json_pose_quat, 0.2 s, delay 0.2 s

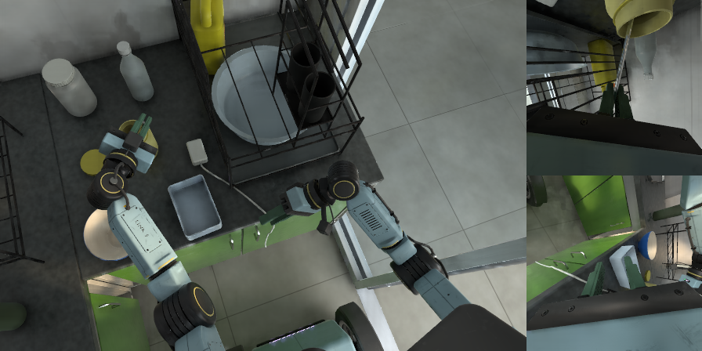R 464 35 891, -4 80 -60, 6 60 80, 36. L 773 250 968, 81 -50 -31, 59 72 37, 5. Camera 287 173 1824, 29 -16 -94, -33 -94 6
{"right": {"position": [0.464, 0.035, 0.891], "rotation": [0.029, -0.018, -0.895, -0.445], "gripper": 0.036}, "left": {"position": [0.773, 0.250, 0.968], "rotation": [0.585, 0.373, 0.718, -0.044], "gripper": 0.005}}

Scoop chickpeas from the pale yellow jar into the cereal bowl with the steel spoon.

{"right": {"rotation": [0.030, -0.017, -0.895, -0.445]}, "left": {"position": [0.778, 0.256, 0.929], "rotation": [0.587, 0.379, 0.715, -0.033], "gripper": 0.000}}
